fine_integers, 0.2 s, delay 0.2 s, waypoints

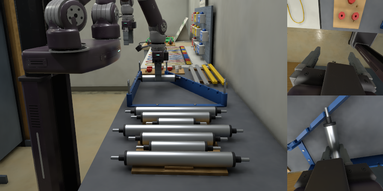R 295 188 46, 0 0 -100, 12 -99 0, 31. L 68 547 170, 0 0 -100, 0 -100 0, 94. Base. Camera 489 -1042 325, -20 94 -28, 98 20 -3
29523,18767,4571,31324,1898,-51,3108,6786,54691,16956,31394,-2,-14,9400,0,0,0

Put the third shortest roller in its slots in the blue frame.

29563,18767,4500,31371,1886,-50,4107,6796,54700,16955,31405,-1,-7,9400,44,83,4
